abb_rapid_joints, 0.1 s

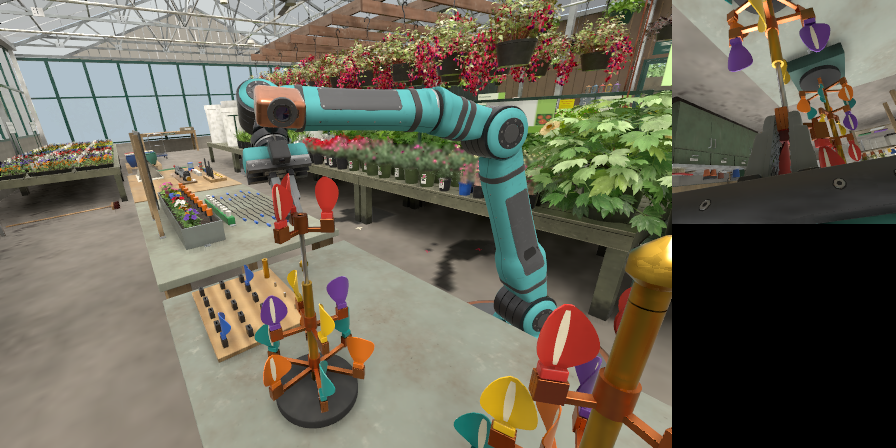R joints 39 16 71 42 99 -94, 722 -339 353, 33 58 -75, -87 50 0, 11. Base. Camera 1072 18 509, -75 -56 -35, -58 81 -5
MoveAbsJ [38.6,15.5,70.5,41.9,98.6,-94.0], vmax, fine, tool0;
g_MoveTo 11.0;
Set_base [0.0,0.0,0.0];

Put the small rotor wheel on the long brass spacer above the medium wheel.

MoveAbsJ [38.7,15.4,72.3,41.8,97.4,-95.2], vmax, fine, tool0;
g_MoveTo 0.2;
